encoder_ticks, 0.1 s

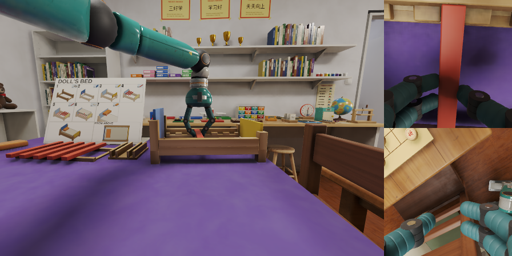R joints 135 105 -85 133 111 -91 -122, 375 -293 970, 9 0 -100, -100 0 -9, 25, tips 0 -22 145, 12 21 146, -12 21 147. L joints 115 67 -89 65 -76 85 -32, 631 341 854, -2 0 -100, 60 -80 -1, 14, tips 0 16 144, 12 -15 146, -12 -15 146. Torso joints 368. Base. Head 34 9. Camera 170 52 949, 82 56 -15, 56 -83 0
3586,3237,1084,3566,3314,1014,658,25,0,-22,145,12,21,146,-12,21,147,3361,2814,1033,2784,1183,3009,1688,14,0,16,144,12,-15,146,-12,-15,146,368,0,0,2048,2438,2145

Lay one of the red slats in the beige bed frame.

3586,3237,1084,3566,3314,1014,658,25,0,-22,145,12,20,146,-12,21,147,3359,2813,1033,2784,1182,3007,1688,0,0,-1,136,12,0,141,-12,0,140,368,0,0,2048,2437,2145
